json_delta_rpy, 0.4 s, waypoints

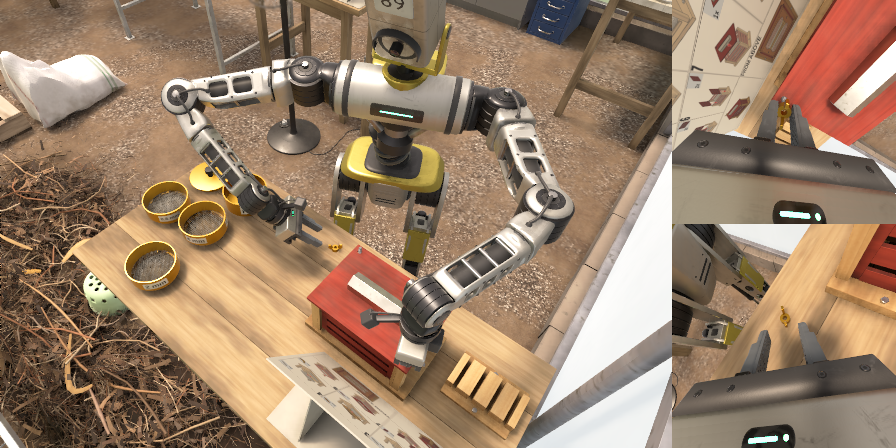R 247 -151 67, -19 68 -71, 96 27 0, 40. L 566 123 198, 0 0 -100, -100 8 0, 18. Base. Camera 916 61 1012, -60 -14 -79, -25 97 1

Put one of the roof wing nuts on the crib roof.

{"left": {"position": {"x": -0.1, "y": 0.1, "z": -10.1}, "rotation": {"roll": 0.1, "pitch": 0.0, "yaw": 0.1}, "grip": 0.00}, "base": {"forward": 0.0, "left": 0.1, "turn_left": 0.0}}
